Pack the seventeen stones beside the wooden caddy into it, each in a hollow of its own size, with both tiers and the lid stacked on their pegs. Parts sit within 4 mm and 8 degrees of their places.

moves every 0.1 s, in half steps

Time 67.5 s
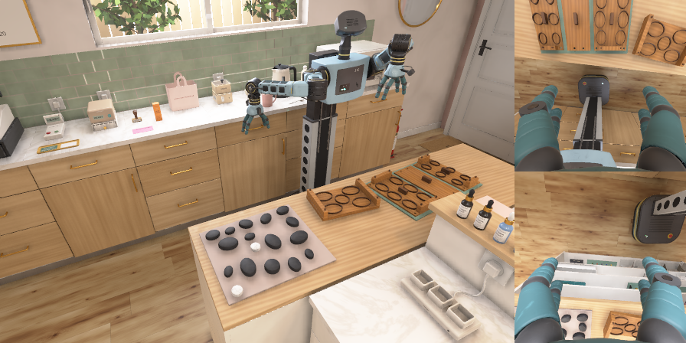C533 R494673620500600500587500549112t519434631i519566631m481566631r481434631e566616597 L652625597500600500413500451112t519566631i519434631m481434631r481566631e681588666

R500498503 L501500504
R500504503 L501504504
R500518503e500520500 L501518504e497522497
R501536504e500536500 L501536504e499538499
R503552503e500550500 L501554504e500552497
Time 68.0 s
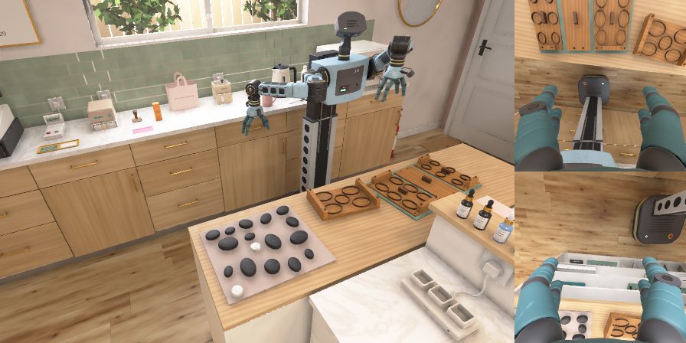C533 R494676620500600500587500549112t519434631i519566631m481566631r481434631e566619597 L652628597500600500413500451112t519566631i519434631m481434631r481566631e681591666

R501556501e500552500 L501558504e501554499
R501556501e500552500 L501556504e499554499
R500546503e500552500 L501544504e493552499
R501528504e500542500 L500528506e490544499
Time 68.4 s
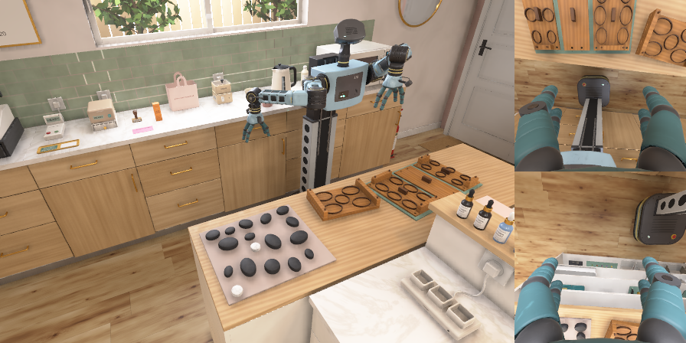C533 R494685620500600500587500549112t519434631i519566631m481566631r481434631e566628597 L652637597500600500413500451112t519566631i519434631m481434631r481566631e682599666

hold
hold
hold
R500500503
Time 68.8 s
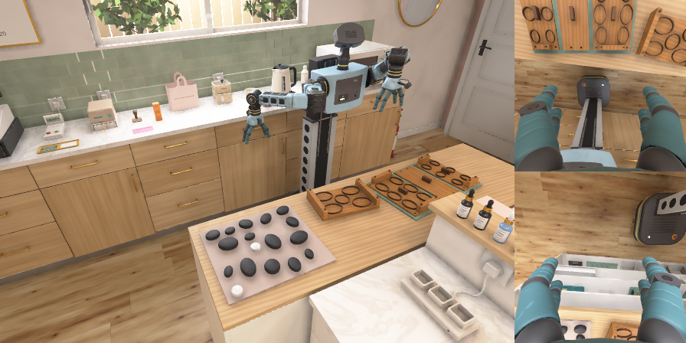C533 R494687620500600500587500549112t519434631i519566631m481566631r481434631e566631597 L652639597500600500413500451112t519566631i519434631m481434631r481566631e681602666

B501498499
B502492496
B503484493
B505477490
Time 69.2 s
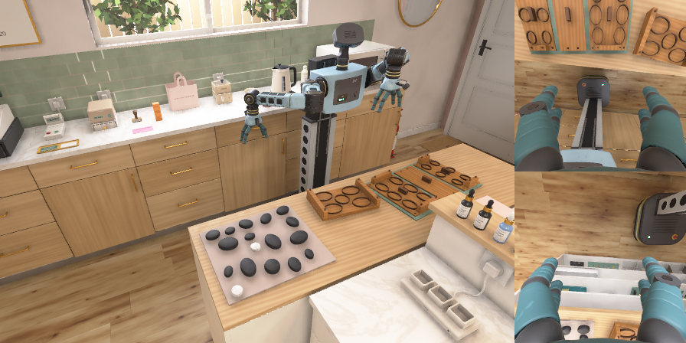C533 R490686619500600500588500548112t519434631i519566631m481566631r481434631e562631596 L647639594500600500412500452112t519566631i519434631m481434631r481566631e678603663

B507470486
L497500500 B508463483
B509458480
B511453478
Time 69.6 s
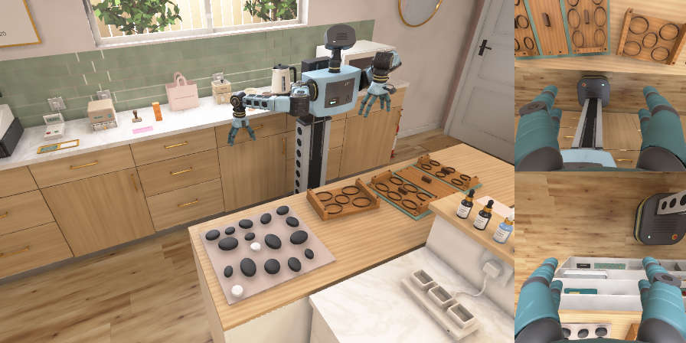C533 R472687615500600500590500543112t519434631i519566631m481566631r481434631e545631588 L628639581500600500410500457112t519566631i519434631m481434631r481566631e664603649

B512448476
B512444475
B512442473
B512440472
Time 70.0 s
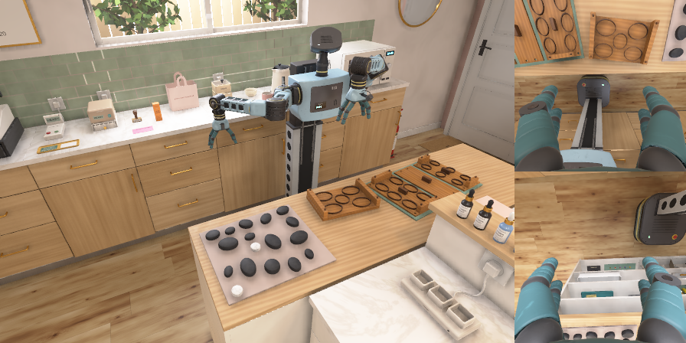C533 R446687610500600500593500536112t519434631i519566631m481566631r481434631e518631578 L599639564500600500407500464112t519566631i519434631m481434631r481566631e641603630

B513439472
B513440472
B512441473
B512443474
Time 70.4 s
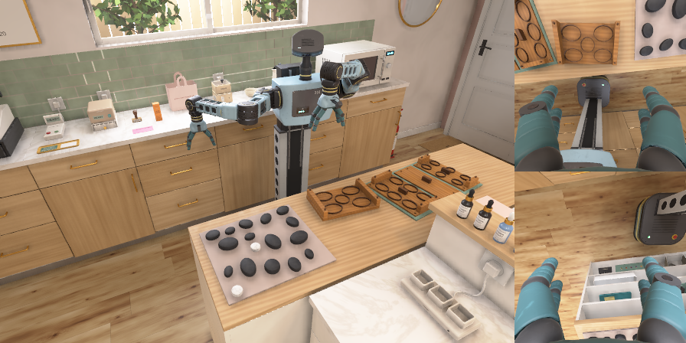C533 R418687607500600500596500528112t519434631i519566631m481566631r481434631e488631569 L567639549500600500404500472112t519566631i519434631m481434631r481566631e615602611

B512446475
B511450476
B510455479
B509461482
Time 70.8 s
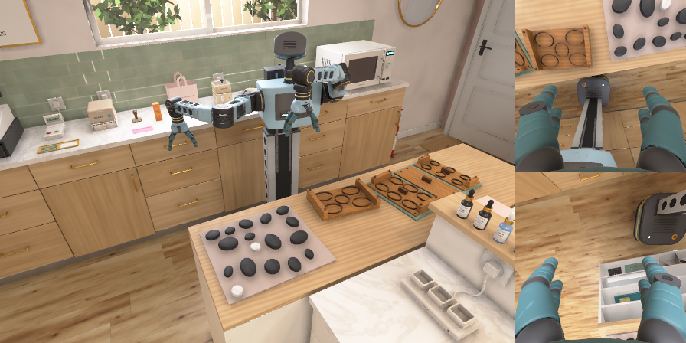C533 R395687606500600500598500521112t519434631i519566631m481566631r481434631e461631564 L540639538500600500402500479112t519566631i519434631m481434631r481566631e591602597

B507467485
B506473487
B505480491
B503487494
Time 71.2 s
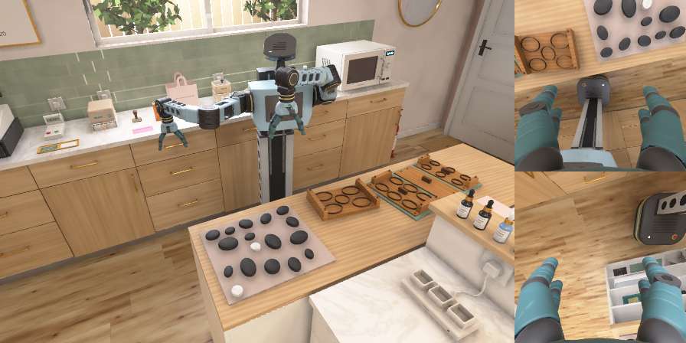C533 R384687607500600500598500518112t519434631i519566631m481566631r481434631e447631562 L526639534500600500402500482112t519566631i519434631m481434631r481566631e578602590

hold
B502495497
B507490495
B512481491
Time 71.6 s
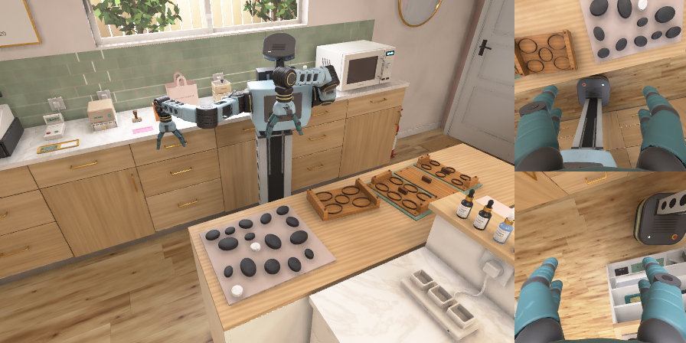C533 R382686607500600500599500517112t519434631i519566631m481566631r481434631e442631561 L523639532500600500401500483112t519566631i519434631m481434631r481566631e574602587

B517473486
B521465482
B525459479
B528454476
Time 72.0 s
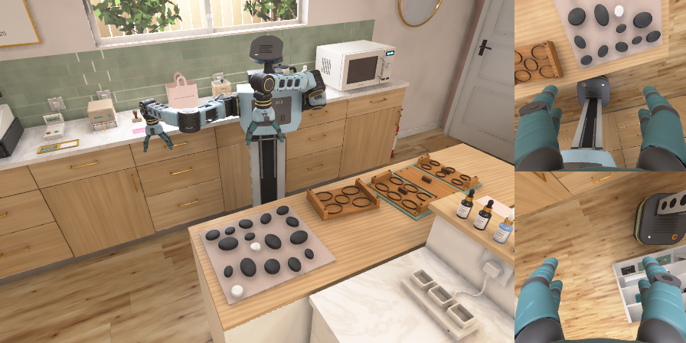C533 R364687602500600500599500511112t519434631i519566631m481566631r481434631e425631554 L501639520500600500401500489112t519566631i519434631m481434631r481566631e557603574

B531449474
B533445472
B535442471
B535440469
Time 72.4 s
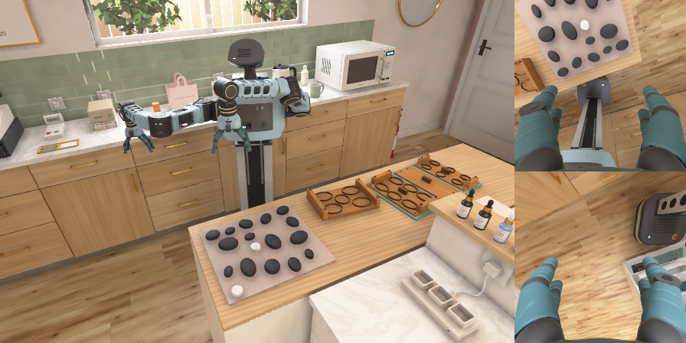C533 R339687598500600500600500503112t519434631i519566631m481566631r481434631e397631545 L469639504500600500400500497112t519566631i519434631m481434631r481566631e530603554

B536440469
B535441470
B534443471
B532446472
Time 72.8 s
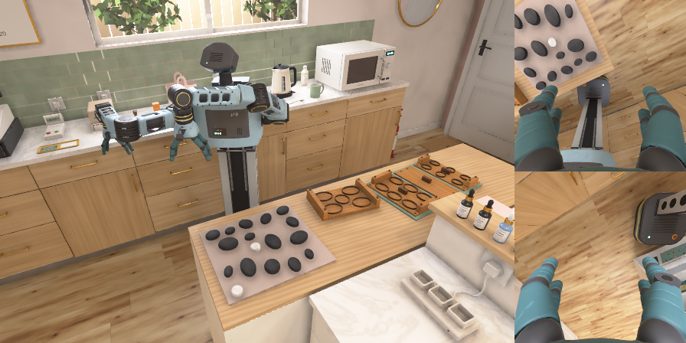C533 R313687596500600500600500494112t519434631i519566631m481566631r481434631e365631538 L433639491500600500400500506112t519566631i519434631m481434631r481566631e499602535

B531450474
B528455477
B524461480
B519467483
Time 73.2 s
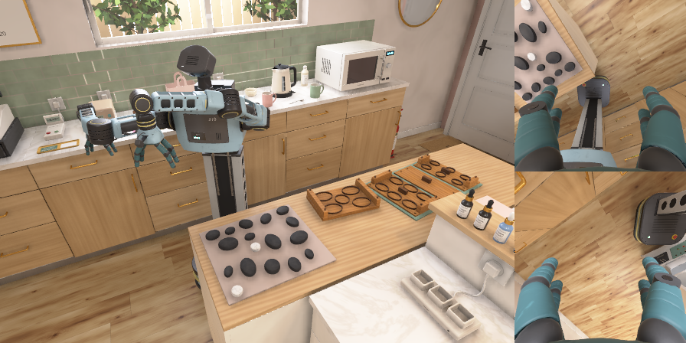C533 R293687596500600500599500487112t519434631i519566631m481566631r481434631e340631535 L406639483500600500401500513112t519566631i519434631m481434631r481566631e474602522

B515475487
B511483491
B506491495
hold
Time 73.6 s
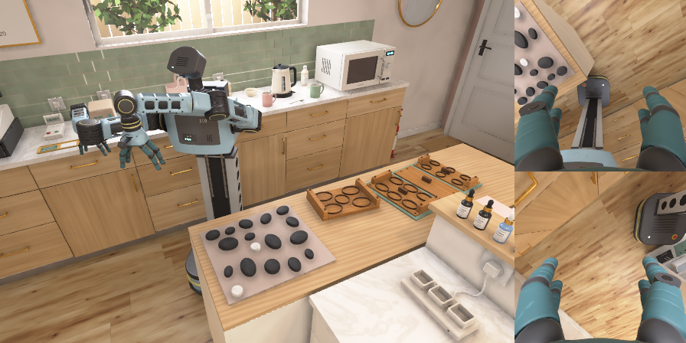C533 R286687597500600500599500485112t519434631i519566631m481566631r481434631e330631534 L396639481500600500401500515112t519566631i519434631m481434631r481566631e463602517

hold
hold
hold
hold
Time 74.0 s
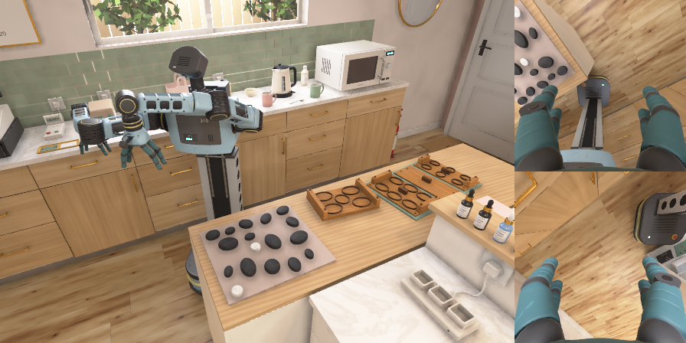C533 R287687597500600500599500485112t519434631i519566631m481566631r481434631e330631534 L397639481500600500401500515112t519566631i519434631m481434631r481566631e462602517

hold
hold
hold
L516506498t500494500i500506500m500506500r500494500
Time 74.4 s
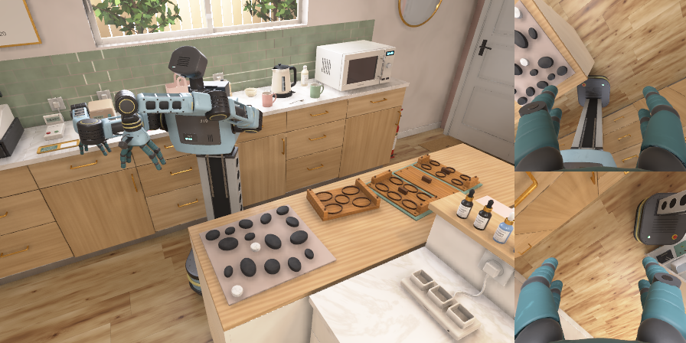C533 R287687597500600500599500485112t519434631i519566631m481566631r481434631e330631534 L397639481500600500401500515112t519566631i519434631m481434631r481566631e462602517

L530518493t500488500i500512500m500512500r500488500
L556536480500498500500t500488500i500512500m500512500r500488500
L582552468500496500500t500489500i500511500m500511500r500489500
L607568460t500489500i500511500m500511500r500489500
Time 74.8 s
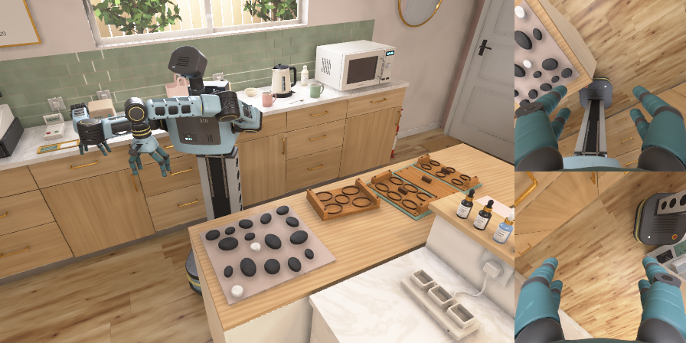C533 R286687597500600500599500485112t519434631i519566631m481566631r481434631e330631534 L406646477500600500401500514086t519551631i519448631m481448631r481552631e472602513

L620578455500496500500t500489500i500511500m500511500r500489500
L626584452500496500500t500489500i500511500m500511500r500489500
L627584451500496500500t500496500i500510500m500510500r500490500e607524479
L628584452500496500500t500496500i500504500m500504500r500496500e600526487
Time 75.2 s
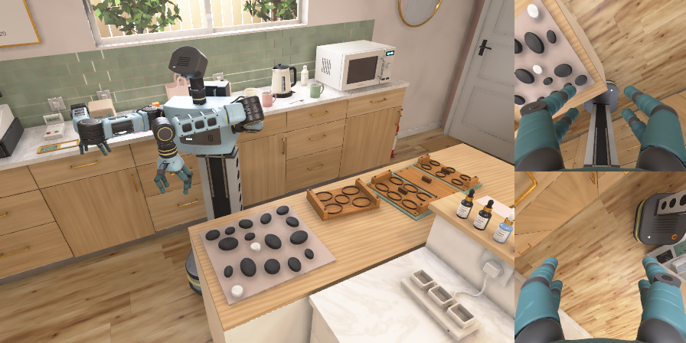C533 R287687597500600500599500485112t519434631i519566631m481566631r481434631e330631534 L428660469500600499401500512063t519540631i519461631m481461631r481540631e492605508

L628584452501494499500t500500499i500500499m500500499r500500499
L628584452t500493499i500508499m500508499r500492499
L628584452500496500500t500498500i500503500m500503500r500497500
L628586452500496500500t500493500i500511499m500511499r500489499
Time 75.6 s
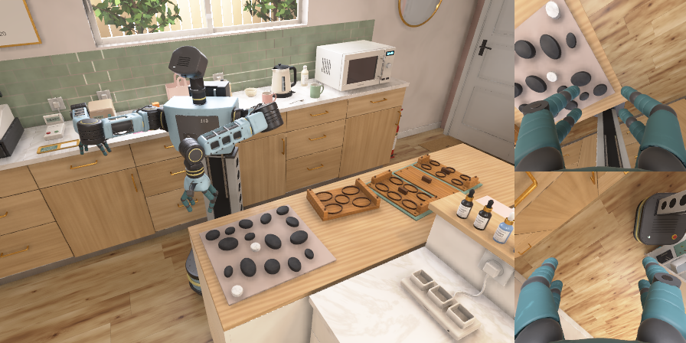C533 R287687597500600500599500485112t519434631i519566631m481566631r481434631e330631534 L449675461500600500400500509055t519536631i519465631m481465631r481535631e509611507

L630586451500494500500t500501500i500499500m500499500r500501500
L628586450t500502500i500497500e559544505
L627586451500496500500e552542507
L627584451499496499500e544542507
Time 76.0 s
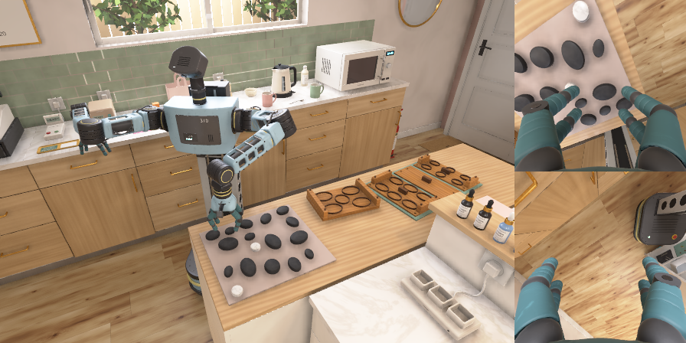C533 R287687597500600500599500485112t519434631i519566631m481566631r481434631e330631534 L471690452499600501400499506057t519536631i519464631m481464631r481536631e520619508

L628586452499494499500e540548505
L628586450m500499500e530548504
L627584451499494499500
L621580454
